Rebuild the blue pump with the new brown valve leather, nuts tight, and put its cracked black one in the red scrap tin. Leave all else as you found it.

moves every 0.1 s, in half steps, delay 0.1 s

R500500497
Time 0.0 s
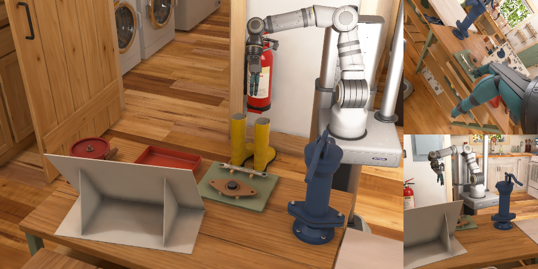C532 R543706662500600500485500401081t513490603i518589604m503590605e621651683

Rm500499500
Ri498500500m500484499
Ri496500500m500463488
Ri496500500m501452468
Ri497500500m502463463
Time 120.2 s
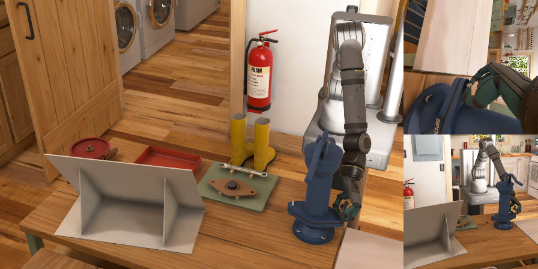C532 R592738520445582485532504405004t515527590i515550592m506538552e604635600

R499498501500508497500t500498500i500502500
R499498501496548482500t500497500i500502499e511502491
R497498503490590468500t500496500i499505499m500499502
R497500503485624461500t500497500m500499506
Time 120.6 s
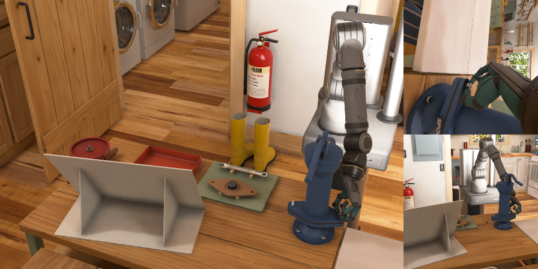C532 R592737520446584489523502403008t514525590i515552591m506538552e604635600

R497500503481640465500i499503500m500498506
R500502503483648475500m500499506
R501502504487652490500m499500505
R504502504496654504500
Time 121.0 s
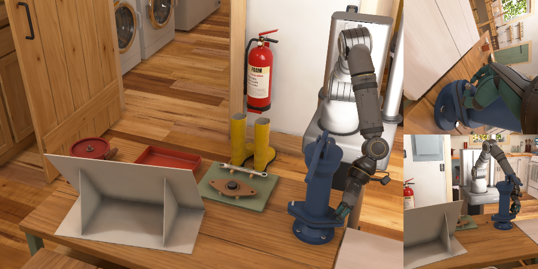C532 R592737521464592513453495412011t514523590i514556591m506536559e607638595

R504502504504652516500t500504500i500497500
R506502503513644524500t500505500i500496500m500500501
R503500503520634528500i500496500
R503500503522606524500t500498500i500495500
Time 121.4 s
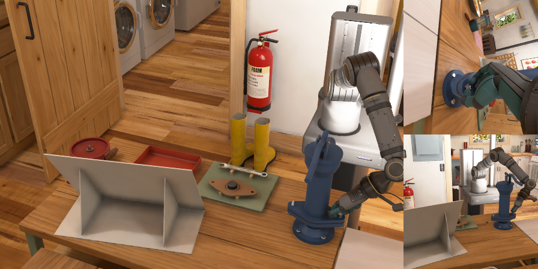C532 R592738522479590537405490471008t514525591i515554591m505536562e611651581

R500502503519576518500
R497502503t500499499i500500499
R497502503506520506500t501503499i501498499m500500499
R497500500501504501500t501506498i501495497m500500497
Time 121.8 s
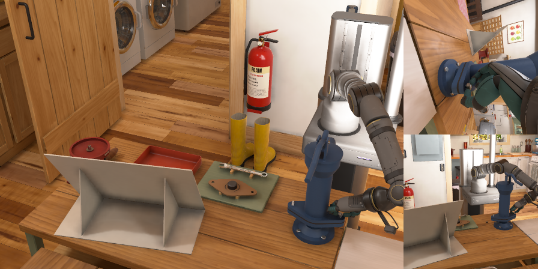C532 R593738522489585552402482510007t514525590i515552591m505536562e614672570

R496500501499496501500t501507498i501494497
R497500500491468494500t501504499m500500497
R499498501484438487500t501502500i500497499m500500497
R497498503479408479500t501501500i500498500
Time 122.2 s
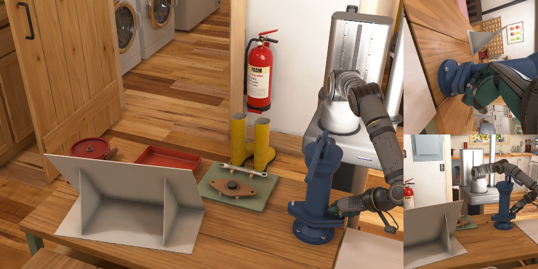C532 R593738522487586550402482504003t514527589i515550590m505536559e614671571

R499498504478390473500t501502500m500500497
R499500504486380475500t501503499i501497499
R500500503494374480500t501505498m500500497
R500500503501370487500t501506498i501496498
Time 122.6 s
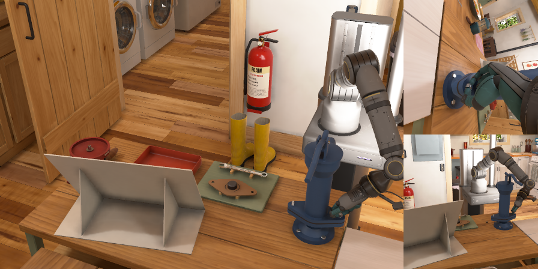C532 R592738522475592530413492452004t515526590i516549591m505536555e610650581

R501500501506368494500t500507497m500501498
R501500501511370503500i500495497
R503500503516372515500
R501500501519374527500t501508497i501494498m500501499
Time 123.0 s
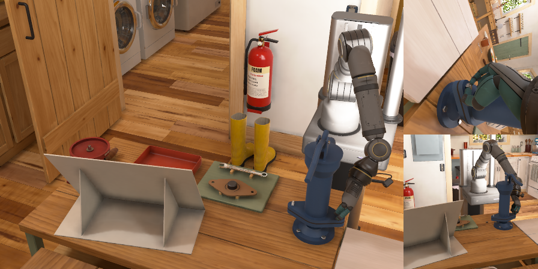C532 R592738521460591509470496405004t514527590i515549590m505537553e607637595

R503500500516376538500
R501500501513400535500
R501500501507434524500
R501502501504466513500
